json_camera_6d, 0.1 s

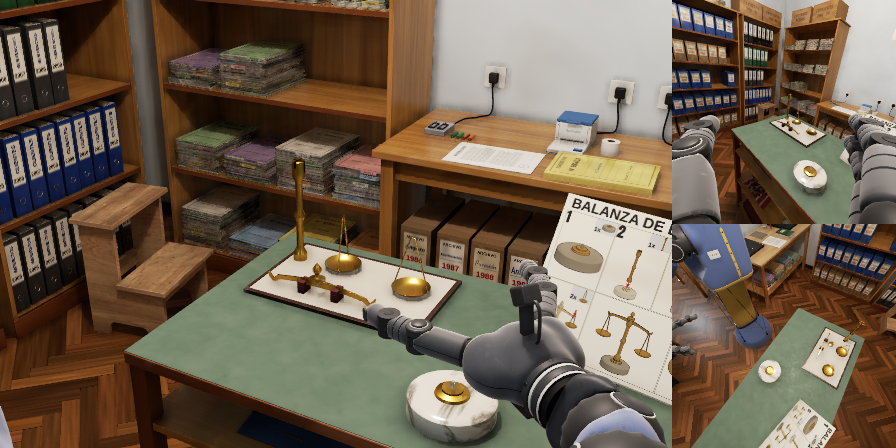R 132 82 827, -31 -33 89, 95 -17 26, 152, tips 0 -92 177, 15 90 178, -15 90 178. Base. Camera 1670, 0 -91 -41
{"arm": {"position": [0.132, 0.082, 0.827], "rotation": [-0.062, -0.929, -0.366, 0.950, -0.167, 0.264], "gripper": 0.152, "thumb": [0.000, -0.092, 0.177], "index": [0.015, 0.090, 0.178], "middle": [-0.015, 0.090, 0.178]}, "base": [0.000, 0.000, 0.000]}

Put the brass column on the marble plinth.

{"arm": {"position": [0.132, 0.064, 0.819], "rotation": [-0.063, -0.929, -0.366, 0.950, -0.169, 0.264], "gripper": 0.152, "thumb": [0.000, -0.092, 0.177], "index": [0.015, 0.090, 0.178], "middle": [-0.015, 0.090, 0.178]}, "base": [0.000, 0.000, 0.000]}
